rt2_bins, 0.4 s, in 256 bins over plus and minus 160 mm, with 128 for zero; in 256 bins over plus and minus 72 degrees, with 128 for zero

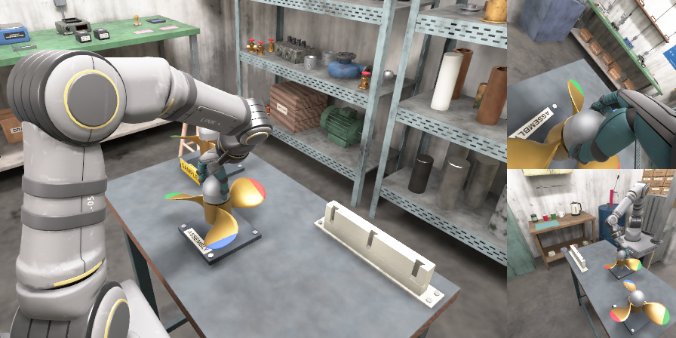R 389 226 132, 0 0 -100, -7 100 0, 51, tips 13 7 104, 19 69 106, 4 71 105. Base. Camera 64 -340 589, 51 67 -53, 79 -61 -1

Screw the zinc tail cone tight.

0 128 128 127 128 128 64 141 128 128 128 128 128 128 128 128 128 128 128 128
